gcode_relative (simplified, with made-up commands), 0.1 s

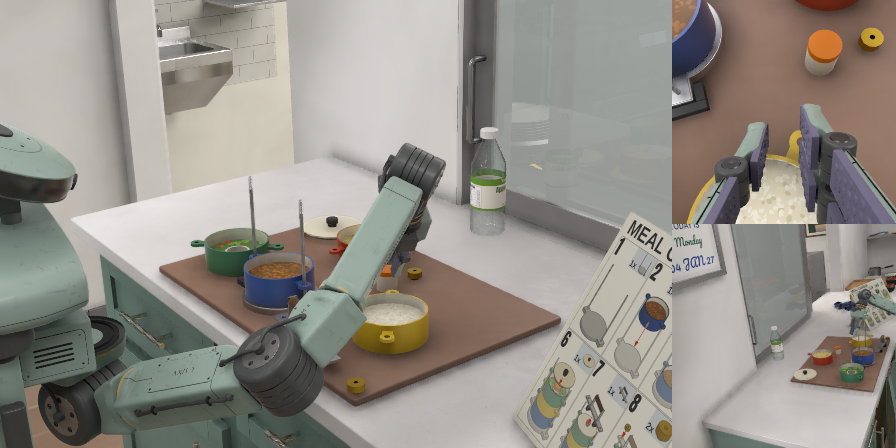R 733 -15 1152, 10 57 -81, 99 -17 0, 21. Base. Camera -21 -1384 1819, 41 84 -36, 89 -45 -3

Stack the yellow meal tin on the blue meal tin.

G91 G1 X7.0 Y-19.0 Z-0.6 A0.0 B0.1 C-3.0 S21.0
